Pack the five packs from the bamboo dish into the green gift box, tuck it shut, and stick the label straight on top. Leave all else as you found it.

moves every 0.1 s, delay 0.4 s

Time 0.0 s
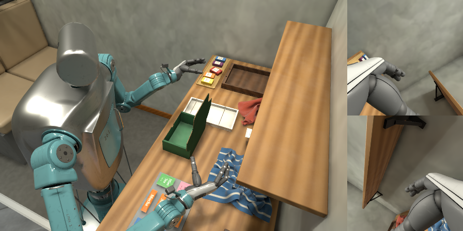C545 R534680371520483597598502480096t515488623i521606624m504606625e442684290 L534663496597483485484491402096t515512623i521394624m504394625e434720493

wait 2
R501501498498501499500
R503501495494502498500
R506502492490504497500
R508502488487505496500
R509504485484506495500
R509504482480507494500
R509505480476506494500
R508505477473505494500e496491494
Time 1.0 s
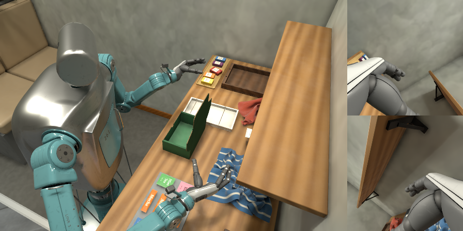C545 R536682368524495597597495476096t515488623i521606624m504606625e441684290 L534663496597483485484491402096t515512623i521394624m504394625e434720493

R507504474471504494500e494494495
R503506473469502494500e493495495
R501504471467500494500e493493494
R499504471466498494500e494492495
R496502471466495494500e493490494
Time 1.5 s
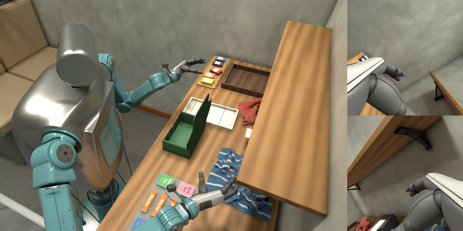C545 R541685357535531588592473473096t515488623i521606624m504606625e439680287 L534663496597483485484491402096t515512623i521394624m504394625e434720493

R492500472467492494500e493491495
R489499473468490495500e493492495
R488497475469488495500e494492495
R487495476471486494500e494492495
R485493479473485494500e494492496
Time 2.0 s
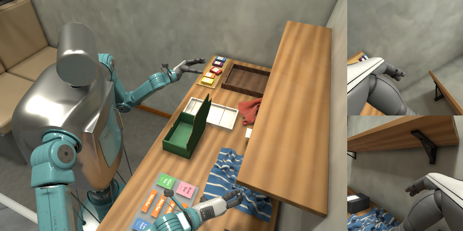C545 R540688341537572559588453501096t515488623i521606624m504606625e435676284 L534663496597483485484491402096t515512623i521394624m504394625e434720493

R485493482475485494500e494492496
R485493484478485495500e496493497
R487493486481486495500e496494497
R489493489484487496500e498495498
R490493491488489496500e498495498
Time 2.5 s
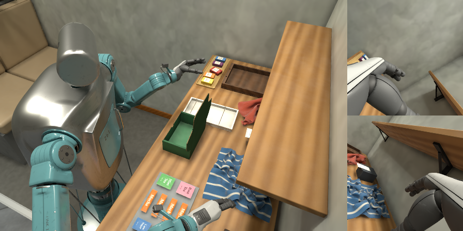C545 R534687329536589529579454541096t515488623i521606624m504606625e432672282 L534663496597483485484491402096t515512623i521394624m504394625e434720493

R492494494491492497500e498496499
R495497496494494498500
R498499498
R499500499499499500500
hold
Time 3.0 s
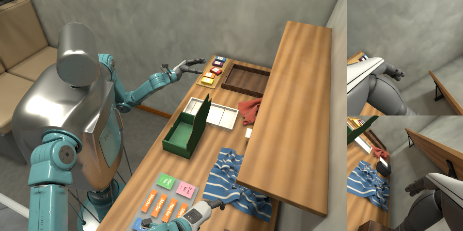C545 R527683322540591511561465571096t515488623i521606624m504606625e430669280 L534663496597483485484491402096t515512623i521394624m504394625e434720493

hold
hold
L501501500501500501500
L502503500503500503500
L504506500505501506500e502499505
L506510499509501510500e503498507
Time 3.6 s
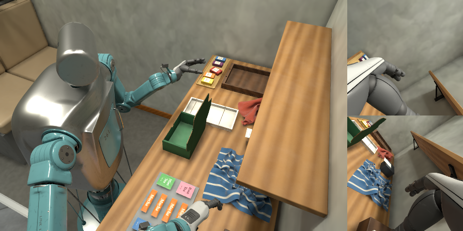C545 R527683321540591509559467574096t515488623i521606624m504606625e430669280 L534663496597483485484491402096t515512623i521394624m504394625e434720493

L507514499513502514500e504496511
L508518499517503518500e504494514
L509522500520505521500e505493517
L508526500523506524500e506492519
L506528501526508527500e506490521
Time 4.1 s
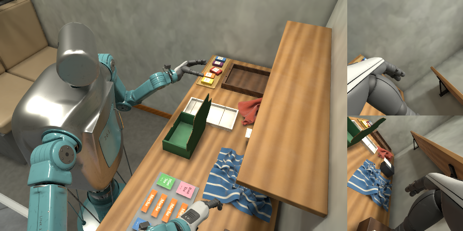C545 R527683321540591509559467574096t515488623i521606624m504606625e430669280 L536668495598499483483501402096t515512623i521394624m504394625e435719496

L503529502528510528500e507488522
L500530503530513529500e506487523
L496532505531515530500e506486523
L493529506531517530500e506484522
L489527508530519530500e506484521
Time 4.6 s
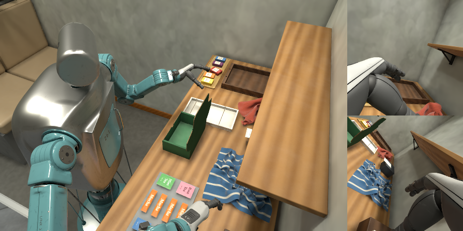C545 R527682321540591509559467574096t515488623i521606624m504606625e430669280 L539683496585548481464530412096t515512623i521394624m504394625e437715506

L486524510530521529500e506483521
L483520511528522528500e505484520
L483516512525521525500e505484518
L483512512522520523500e504485515
L483509512520520521500e503486513
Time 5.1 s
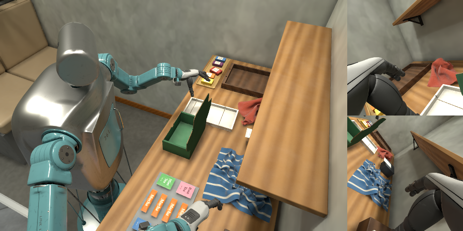C545 R527683321540591509559467574096t515488623i521606624m504606625e430669280 L533700500543590500422537450096t515512623i521394624m504394625e440707517

L485506511516518518500e502488511
L488505509513515514500e502490509
L491503507509511511500e502492507
L494501504506507507500e502495505
L497500502503504503500e501497502
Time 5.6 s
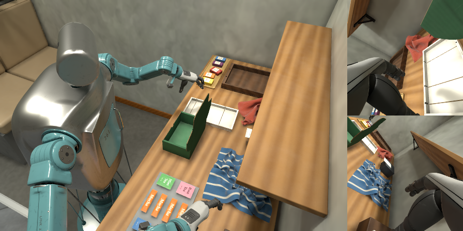C545 R527683321540591509559467574096t515488623i521606624m504606625e430669280 L523706507509596527401511493096t515512623i521394624m504394625e441699525

hold
hold
hold
L500500500
B499504498
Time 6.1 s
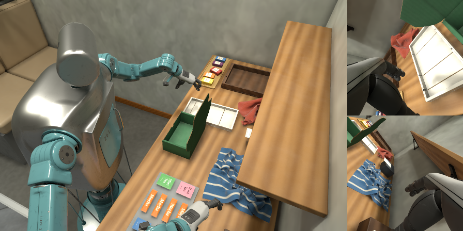C545 R527682321540591509559467574096t515488623i521606624m504606625e430669280 L520707509502593536400500506096t515512623i521394624m504394625e442697527

B498512494
B496522489
B495531485
B493539481
B492547477
B491554474
B491559472
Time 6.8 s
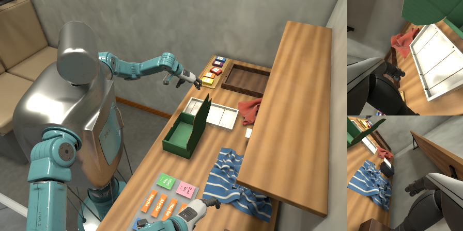C545 R525683323540591509560467573096t515488623i521606624m504606625e427669285 L521707512503593536400500508096t515512623i521394624m504394625e443697531

B490562469
B489565468
B489567467
B490568467
B490567467
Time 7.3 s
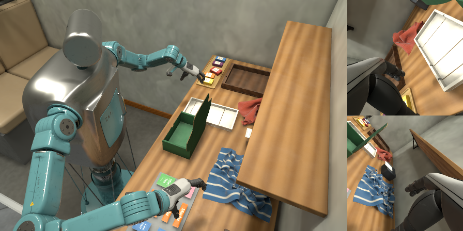C545 R513682343541591504567467566096t515488623i521606624m504606625e410669317 L528707530507593535402500518096t515512623i521394624m504394625e454697560

B490564468
B490560470
B491555473
B492550476
B493543479
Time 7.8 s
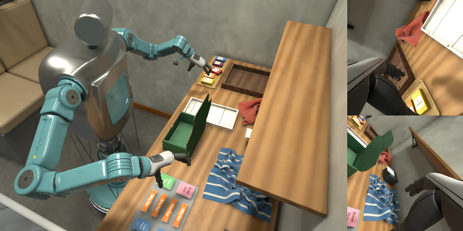C545 R501683367541591499575467557096t515488623i521606624m504606625e396669354 L540707551511593534405500530096t515512623i521394624m504394625e470697590

B494534483
B495525487
B497517492
hold
hold
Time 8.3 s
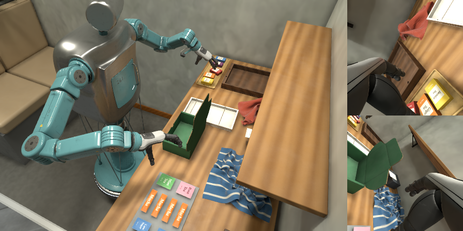C545 R494682386541591495580467550096t515488623i521606624m504606625e389669381 L550707566514593533408500539096t515512623i521394624m504394625e483697610

hold
hold
hold
hold
hold
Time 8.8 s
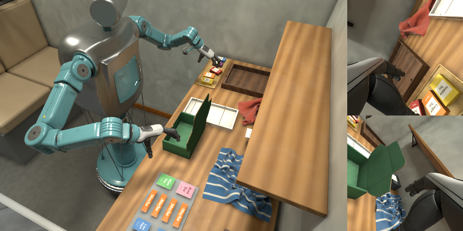C545 R493683390541591495581467548096t515488623i521606624m504606625e388669386 L552707568515593533409500541096t515512623i521394624m504394625e485697613

L500506498t500499500i500501500m500502500
L501513497t500493501i500507501m500507500
L503525495i500508501m500501500
L503536492t500486503i500509502m500507500
L503543491t500497500i500502500m500502500
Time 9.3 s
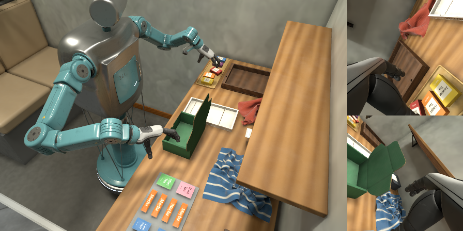C545 R493683390541591495581467548096t515488623i521606624m504606625e388669386 L552707568515593533409501541096t515512623i521394624m504394625e485697613

L504544491t500497500i500503500m500505500
L503539493500500500500i500500499m500501500
L501532496t500484501i500511501m500508500
L500521499t499500500i500501500m500502500
L500512500t500494500i500504500m500502500
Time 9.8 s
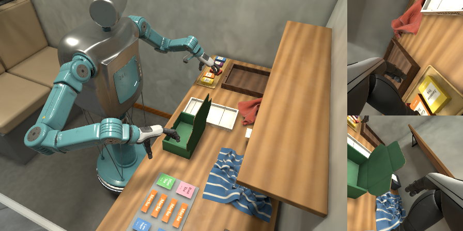C545 R493683390541591495581467548096t515488623i521606624m504606625e388669386 L554723565515593533409500541084t515501625i521404626m504401625e479703610

L500505500t500508499i500495499
Lt500505499
L500500500
hold
hold
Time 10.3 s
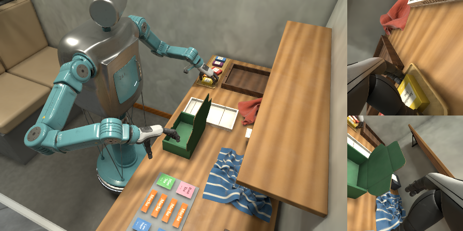C545 R493683390541591495581467548096t515488623i521606624m504606625e388669386 L554736563515593533409500540074t515496625i521409626m504405625e476706609

Lt500495500i500506500m500505500
hold
Lt500494500m500505500
Lt500495500i500506500m500505500
Lt500495500i500506500m500505500
Lt500495500i500501500m500505500
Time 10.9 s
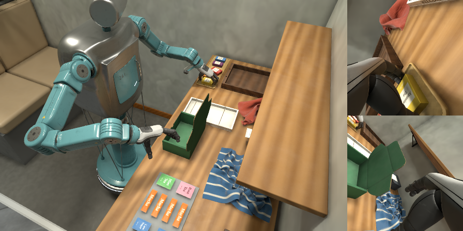C545 R493683390541591495581467548096t515488623i521606624m504606625e388669386 L554736563515593533409500541077t515499624i521408625m504407625e476706608

Lt500499500i500501500m499500500
Lt500495500i500503500m500501500
Lt500491500i500507500m500502499
Lt500488500i500508500m500504499
L500497500
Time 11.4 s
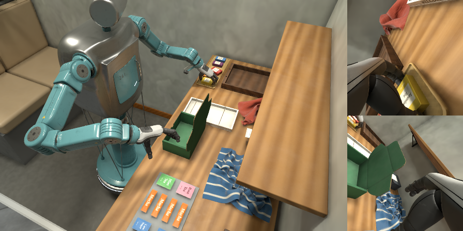C545 R493683390541591495581467548096t515488623i521606624m504606625e388669386 L554736563515593533409500541067t515495624i521413625m504413625e476706609

L500492500t501488500i500509500m500504500
L500483499
L499472498500501500500
L497466492500505500500
L493466482500512500500
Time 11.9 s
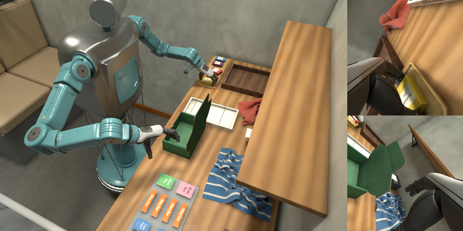C545 R493683390541591495581467548096t515488623i521606624m504606625e388669386 L554735563515593533409500541065t515494624i521414625m504413625e476706609

L490470475500517500500
L488474471500519501500
L488478470500519501500
L488480470500520500500
L488483469500520500500
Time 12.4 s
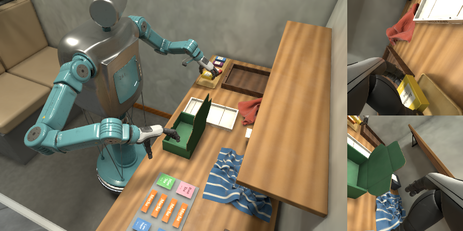C545 R493683390541591495581467548096t515488623i521606624m504606625e388669386 L552719557520593530416500554065t515494624i521414625m504413625e483702609

L488486468500520500500
L488489467500519500500
L487492467499519500500
L487495466499520501500
L487498466500520501500
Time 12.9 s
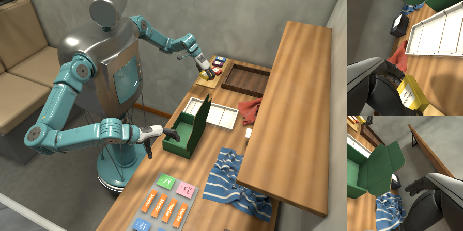C545 R493683390541591495581467548096t515488623i521606624m504606625e388669386 L546709540529593522440500580065t515494624i521414625m504413625e491699605

L487501465500520500500
L487502464499520500500
L487502464499520500500
L486502465500519500500
L486503463500519500500
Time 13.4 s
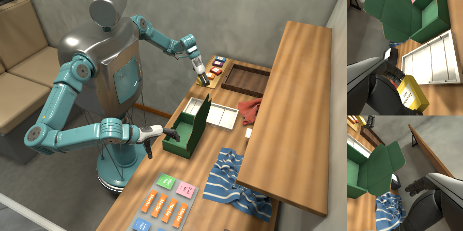C545 R493683390541591495581467548096t515488623i521606624m504606625e388669386 L540707522534593511471499596065t515494624i521414625m504413625e497699597

L486503459499520500500
L486504454499519500500e507503464
L486505450500518500500e506502458
L486506447500515500500
L487506446500512500500
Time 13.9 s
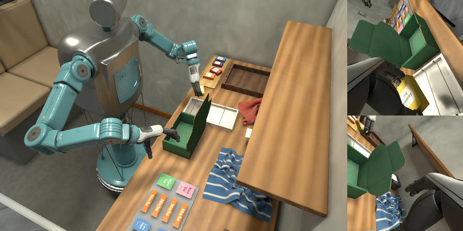C545 R493683390541591494581467548096t515488623i521606624m504606625e388669386 L533708502536593498507500600065t515494624i521414625m504413625e502699584

L488507445500509500500
L488508445499507500500
L488508446499506500500e503488461
L490507448499506500500e503485463
L493506457499505500500
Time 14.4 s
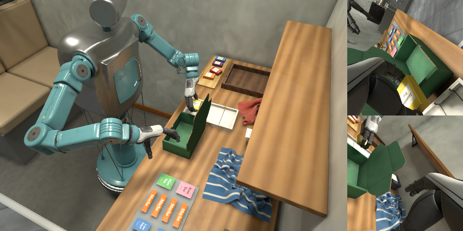C545 R493683390541591494581467548096t515488623i521606624m504606625e388669386 L527712474534593489531499595065t515494624i521414625m504413625e505699561

L494504470499503500500
L496502484
L499501494500501500500
hold
hold
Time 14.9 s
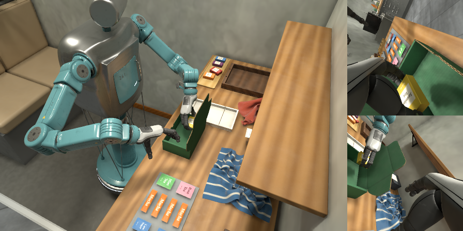C545 R493683390541591495581467548096t515488623i521606624m504606625e388669386 L522715450533593486540500591065t515494624i521414625m504413625e505693543

hold
L500507499
L501516498
L501530496
L502539495
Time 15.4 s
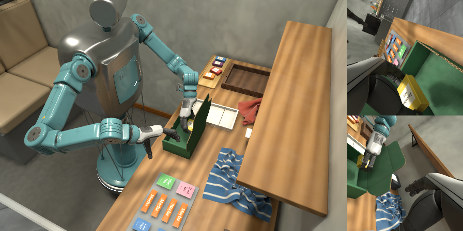C545 R493683390541591495581467548096t515488623i521606624m504606625e388669386 L522715448533593486541500591065t515494624i521414625m504413625e505693541

L502538496
L501530498
L501520499
L500512499
hold
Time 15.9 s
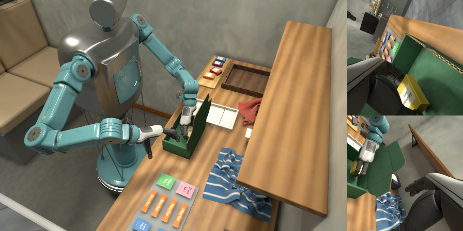C545 R493683390541591495581467548096t515488623i521606624m504606625e388669386 L523730446533593486541500591065t515494624i521414625m504413625e501697541

L500501500
hold
hold
Lt500494500i499504500m500502500
Lt500499500i500501500m500501500
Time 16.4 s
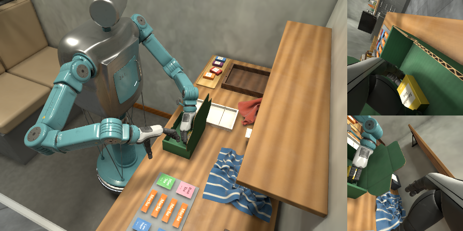C545 R493683390541591495581467548096t515488623i521606624m504606625e388669386 L523736446533593485541500591065t515494624i521414625m504413625e500698541

Lt500501500i500499500m500499500
Lt500502500i500498500m500498500
Lt500502500i500498500m500497500
Lt500502500i500497500m500497500
Lt500506500i500493500m500494500
Lt500505500
Lm500496500
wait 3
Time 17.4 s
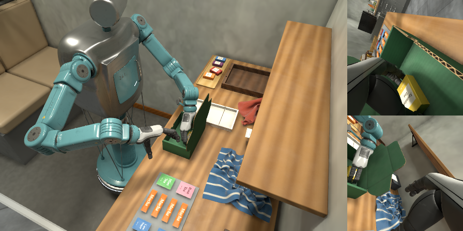C545 R493683390541591495581467548096t515488623i521606624m504606625e388669386 L523736446533593485541500591077t515500624i521408625m504408625e500698541

L500498500t500499500
L500494500
L500484501
L499471503
L499460508499499500500
L499454516
L502460529500498500500
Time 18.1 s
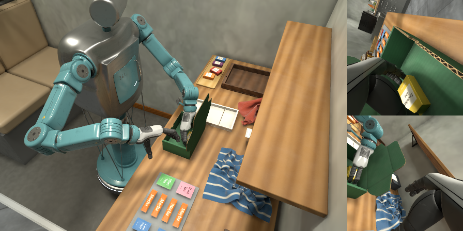C545 R493683390541591495581467548096t515488623i521606624m504606625e388669386 L523734446533593486541500591081t515501624i521405625m504405625e501698541

L507475543501496500500
L510487552501494500500
L511492556500494501500
L511493556500494501500
L512494556501492500500
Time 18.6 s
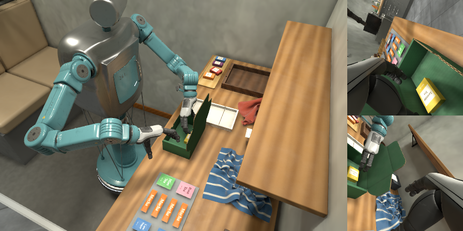C545 R493683390541591495581467548096t515488623i521606624m504606625e388669386 L523715455534593485539500592081t515501624i521405625m504405625e507695550

L513494556501490500500
L513495556501487501500
L514495555500483501500
L516496554500479500500e487499543
L517497553501477500500
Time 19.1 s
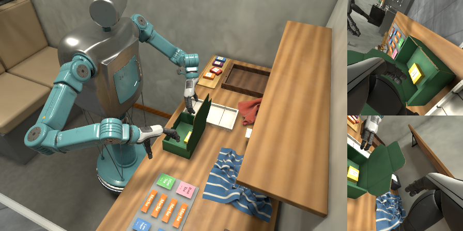C545 R493683390541591495581467548096t515488623i521606624m504606625e388669386 L529710484535593490527500596081t515501624i521405625m504405625e507697575

L517498553501475500500
L518498553501474500500
L518497553501473500500
L518497553500473500500
L518498553500473500500
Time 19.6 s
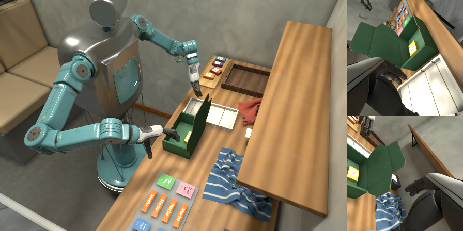C545 R493683390541591495581467548096t515488623i521606624m504606625e388669386 L536708513536593502493500600081t515501624i521405625m504405625e500695598

L518500553501473500500e483491526
L519504552501473500500e482493522
L518509552501473500500e481495519
L518514552501473500500e481498516
L517517549501474499500
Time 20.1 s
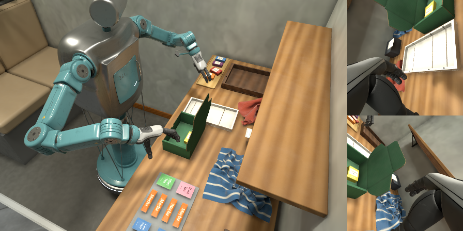C545 R493683390541591495581467548096t515488623i521606624m504606625e388669386 L545706542530593518447500585081t515501624i521405625m504405625e491689615

L516518545501476499500
L513516535501481500500
L508511524500487500500
L505506513500493500500
hold
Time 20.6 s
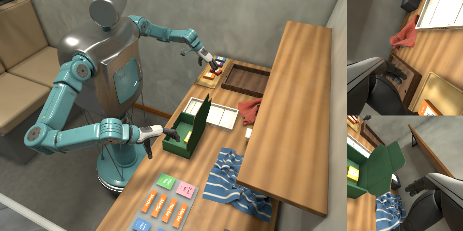C545 R493683390541591495581467548096t515488623i521606624m504606625e388669386 L553712569519593531414500551081t515501624i521405625m504405625e482689622

hold
L500500500
hold
L500501500
L501505500
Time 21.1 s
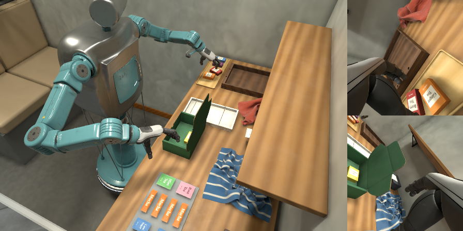C545 R493683390541591495581467548096t515488623i521606624m504606625e388669386 L556717578513593534407500536081t515501624i521405625m504405625e480690623

L502512499
L505523499
L507532498
L505532499
L502527499
L501519500
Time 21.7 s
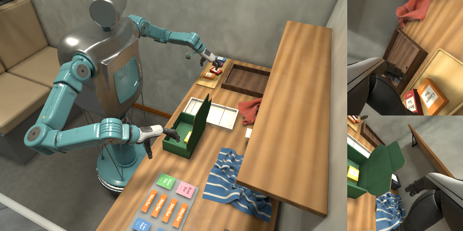C545 R493683390541591495581467548096t515488623i521606624m504606625e388669386 L557722578513593534407500536081t515501624i521405625m504405625e479691622

L501512500
L502505500
L503502498
L503503498
L502506499
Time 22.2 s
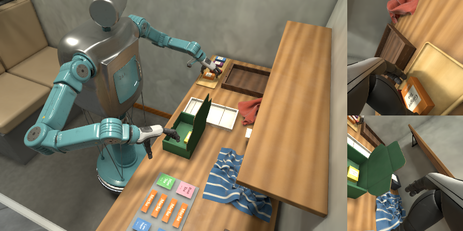C545 R493683390541591495581467548096t515488623i521606624m504606625e388669386 L559734578513593534407500536081t515501624i521405625m504405625e477696619

hold
hold
hold
hold
Lt500494500i500505500m500505500
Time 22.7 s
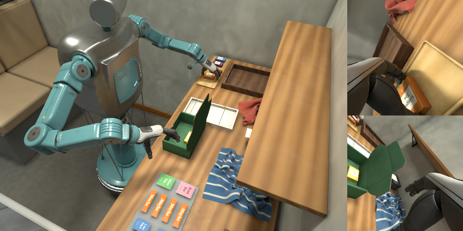C545 R493683390541591495581467548096t515488623i521606624m504606625e388669386 L560736577513593534407500536081t515501624i521405625m504405625e477697618

hold
Li500505500m500505500
Lt500495500i500505500m500505500
Lt500495500i500505500m500505500
Lt500495500i500505500m500505500
Lt500498500i500501500m500501500
Lt500494500i500503500
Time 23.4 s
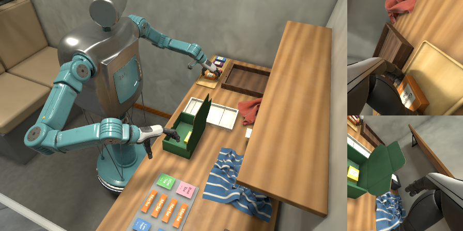C545 R493683390541591495581467548096t515488623i521606624m504606625e388669386 L560736577513593534407500536070t515496624i521410625m504410625e477697618

Lt500489500i500506500m500502499
Lt500488500
L500498500t501488500i500508500m500505500
L500494500m500505500
L500486500
L500476500
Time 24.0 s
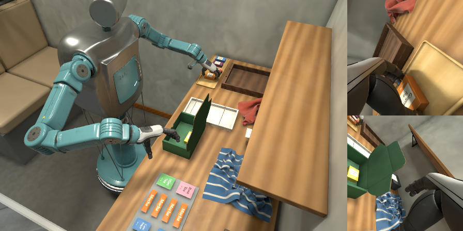C545 R493683390541591495581467548096t515488623i521606624m504606625e388669386 L560736577513593534407500536065t515493624i521413625m504412625e477697618

L497469493500503500500
L493465484500509500500
L490466475500515500500
L488470470500518500500
L486475467500519500500
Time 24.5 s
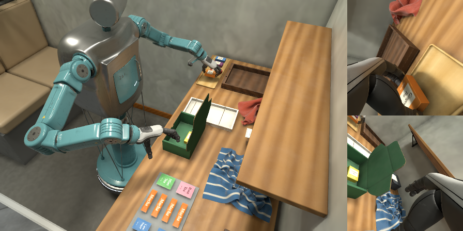C545 R493683390541591495581467548096t515488623i521606624m504606625e388669386 L559727576514593534407500537065t515493624i521413625m504413625e480694619

L486478466500519500500
L486482465500520500500
L486485464500520501500
L486488463500520501500
L485492462500520500500
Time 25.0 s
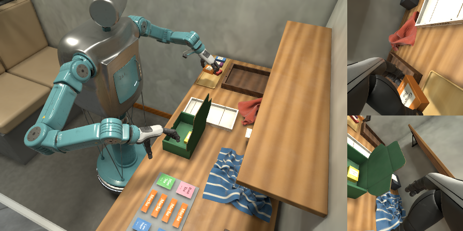C545 R493683390541591495581467548096t515488623i521606624m504606625e388669386 L554712560524593528423500564065t515493624i521413625m504413625e486689620

L485496461499520500500
L485499461499519500500
L485502460499519500500
L484502460500520500500
L484502460500520500500
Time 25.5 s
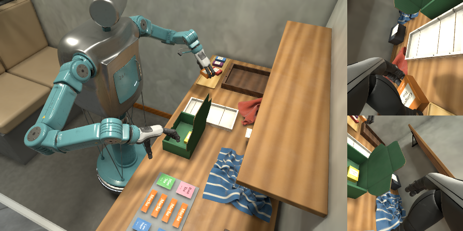C545 R493683390541591495581467548096t515488623i521606624m504606625e388669386 L547706540532593518451500587065t515493624i521413625m504413625e494690613

L485502460500520500500
L485502460499520501500
L484502459499520501500
L484503457500519500500
L484503453500519500500
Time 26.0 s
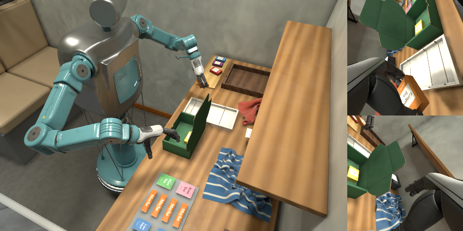C545 R493683390541591494581467548096t515488623i521606624m504606625e388669386 L539707519536593506484499599065t515493624i521413625m504413625e500693600

L484504450500518500500
L485505447499516500500
L486506446499512500500e503504452
L487507445500509500500e501503451
L488507445500507500500e499500451
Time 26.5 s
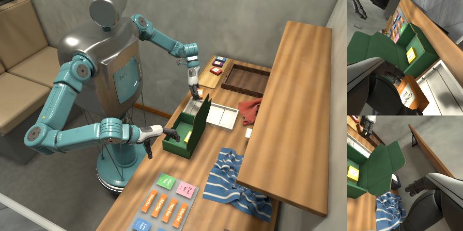C545 R493683390541591494581467548096t515488623i521606624m504606625e388669386 L531709495536593494519499598065t515493624i521413625m504413625e506696582

L489507445499506500500
L490507448499506500500
L491507453499505500500
L493505463499503500500
L495503475500502500500
